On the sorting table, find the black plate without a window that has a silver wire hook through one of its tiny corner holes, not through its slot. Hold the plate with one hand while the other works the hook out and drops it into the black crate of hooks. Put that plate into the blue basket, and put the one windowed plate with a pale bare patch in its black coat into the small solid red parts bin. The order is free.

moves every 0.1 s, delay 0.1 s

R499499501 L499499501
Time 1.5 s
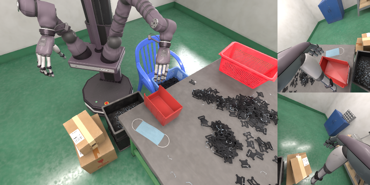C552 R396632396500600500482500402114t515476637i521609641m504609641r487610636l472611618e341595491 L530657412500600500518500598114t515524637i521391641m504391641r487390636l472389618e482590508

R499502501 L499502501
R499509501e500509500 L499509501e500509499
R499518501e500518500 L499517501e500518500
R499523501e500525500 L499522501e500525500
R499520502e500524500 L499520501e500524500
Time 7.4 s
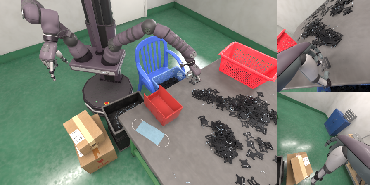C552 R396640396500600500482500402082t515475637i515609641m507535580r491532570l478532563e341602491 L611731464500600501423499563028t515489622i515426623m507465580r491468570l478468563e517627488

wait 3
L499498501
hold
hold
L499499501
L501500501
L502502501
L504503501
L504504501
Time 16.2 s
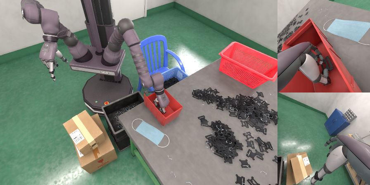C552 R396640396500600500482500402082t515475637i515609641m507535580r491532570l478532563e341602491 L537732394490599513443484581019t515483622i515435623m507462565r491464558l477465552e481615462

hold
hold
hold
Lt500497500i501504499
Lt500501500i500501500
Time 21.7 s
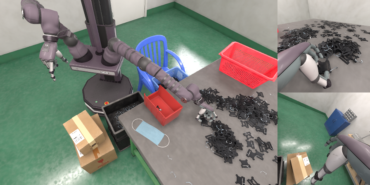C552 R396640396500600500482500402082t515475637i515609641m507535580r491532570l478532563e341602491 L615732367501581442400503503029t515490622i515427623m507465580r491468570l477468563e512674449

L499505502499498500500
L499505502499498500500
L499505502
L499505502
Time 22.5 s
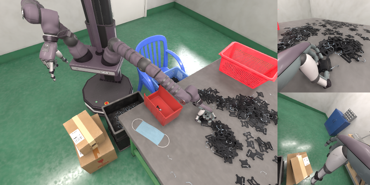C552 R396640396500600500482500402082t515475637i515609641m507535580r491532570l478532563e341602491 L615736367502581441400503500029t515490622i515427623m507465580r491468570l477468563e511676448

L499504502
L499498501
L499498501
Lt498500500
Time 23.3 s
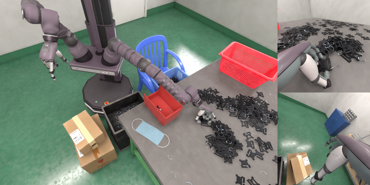C552 R396640396500600500482500402082t515475637i515609641m507535580r491532570l478532563e341602491 L615736367503581441400503500029t515490622i515427623m507465580r491468570l477468563e511677448

Lt500495500
Li500505500
Lt500496500
Lt500498500i501503499m500500499l500500499
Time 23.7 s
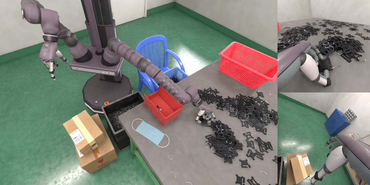C552 R396640396500600500482500402082t515475637i515609641m507535580r491532570l478532563e341602491 L615736367503581441400503500023t515486622i515431623m507465580r491468570l477468563e511676448

L499499501t500496499i501505498m500500496r500499497l500499497
L499500501t501496499i501506498r500500496
Lt500496499m500500496r500500496l500499497
Lt500496500m500500496r500499496l500499497
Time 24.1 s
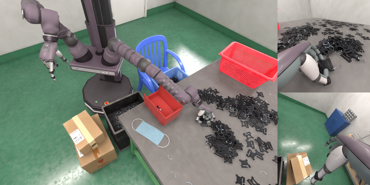C552 R396640396500600500482500402082t515475637i515609641m507535580r491532570l478532563e341602491 L615737367503581441400503500018t516483621i516435622m507465576r491468567l477467560e511677448

L499501501m500500496r500499496l500499497
Lt499498500i500502500m500500496l500499497
L499502501i500503499m500500496r500499497l500499497
Lt499497499m500500496l500499497
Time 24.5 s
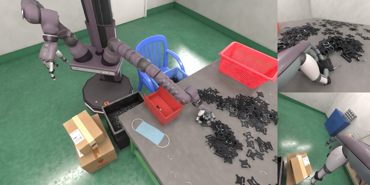C552 R396640396500600500482500402082t515475637i515609641m507535580r491532570l478532563e341602491 L615737367503581441400503500018t516483622i516434622m507464571r491467562l477466556e511677448

Li500504498m500499497r500499497
L499502502t500496499i501505498m500499497r500499498l500499498
L499502502t499496500r500499498
Lm500499498r499498498
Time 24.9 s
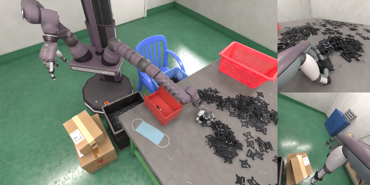C552 R396640396500600500482500402082t515475637i515609641m507535580r491532570l478532563e341602491 L615737367503581441400503500018t516482621i515434622m507464567r491465559l477465553e511677449

Ll500500499
hold
hold
hold
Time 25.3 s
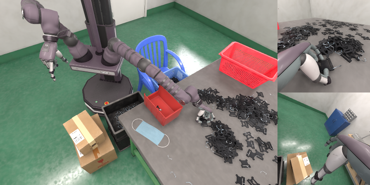C552 R396640396500600500482500402082t515475637i515609641m507535580r491532570l478532563e341602491 L615737367503581441400503500018t516482621i516434622m507463566r490463557l477465552e511677449

hold
hold
R501503502499500498500t500510502i500488500 L499499501
R502506503499500495500t500511502 L498494501
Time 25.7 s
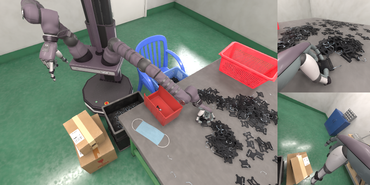C552 R396640396500600500482500402082t515475637i515609641m507535580r491532570l478532563e341602491 L615737367503581441400503500018t516482621i516434622m507463566r490463557l477465552e511677449

R504512504498500491500t500514502i500488500 L496485502
R505515506498500488500t500511501i500488500 L493473503500500499500t499495499i501507498
R506518506498500487500i500488500 L487458506502502498500t499497499i500505498
R507520506498500486500i500488495 L480449509504503497500t499498500i500504499m500500502r501501502l500501501
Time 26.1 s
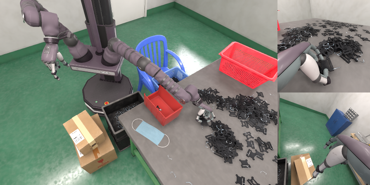C552 R398643397509600499482500402056t515492643i515592641m507535580r491532570l478532563e338602493 L615733367503581441400504500018t515482622i516435622m507463566r490463557l477465552e510673448

R507520506497500486500t500504498i500488488 L475443512506505495500m500501503r501502503l500501503
R507521506497500485500t500508496i500487483 L471441515507507494500m500501504r500502504
R507520507497500485500t500510491i500489487 L468442516509508494500m500501503r500501503l500501503
R507521506497500485500t500511486i500490494 L466443517509508493500t501497499i501503499
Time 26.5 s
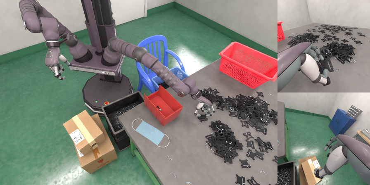C552 R401650398523597496483500402040t515499638i515574626m507535580r491532570l478532563e333601497 L607716371504584446401509506018t514483622i515435622m507464569r491466561l477466555e503653447

R508521506497500486500t499510485i500490499 L461448516510508493500m500500502
R508521506497500486500t500513490i500495500 L455453516510509493500t501496499m500500501
R508521506497500486500t500510495i501495500 L449462515511510493500t500496499i500504498m500500499r500500499l500500499
R507521506497500485500t501511499 L443470515511510492500t500495499i500505498m500500497r500499498l500499498
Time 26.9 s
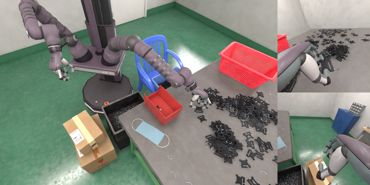C552 R405656400537593493483500401021t515514622i515564623m507535580r491532570l478532563e330601501 L595701375506589454402515516018t515483622i516435623m507464571r491466562l477466556e492633450

R507521506497500485500t500501499i501495498m500500499r500500499l500500499 L439479514511510492500m500499497r500499497
R507522506498500485500t500499500i500499500m499500500r501500500l500499500 L436485513511510492500t500494499i501506498m500499497l500499498
R508521506497500485500t500499500r500500501l500499500 L435489512511510492500r500499498l500499498
R508521506497501486500t500502500m500500501r500500501 L434490511511510492500m500499498
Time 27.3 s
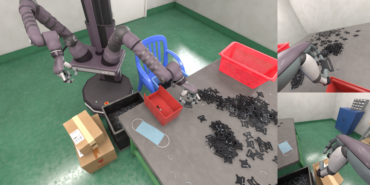C552 R408663401551585491483500401015t515518621i516561622m506535579r492532570l478531562e327601503 L577695380510593464406521528019t515483622i515435622m507463567r491465559l477465554e476620454

R507522506497501486500t500505500 L434490511511510492500r500499499
R508522506497500486500t500505499i501494498m500500499r500500498l500501499e486508493 L433490511511510492500
R508522506497500485500t501502500i499500500m500501500r500500499l500501500e484511489 L434489511511510492500
R508522506497500485500i499501500e485512487 L433490511511510492500
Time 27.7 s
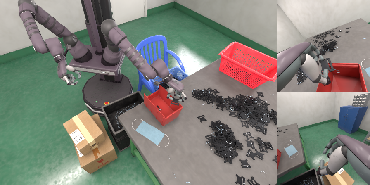C552 R411669402562578489482500402011t515522621i516560623m507535580r491532570l478531562e324602503 L560693383514595472411524539019t515483622i515435623m507462566r491463558l477465552e458613456

R508522506498500485500t500499501i499503501m500500501r500500501 L433490511511510492500
R509522507498500485500 L433490511511510492500
R509522507497500486500 L433490511511510492500
R509522506497500486500 L434491510511510491500
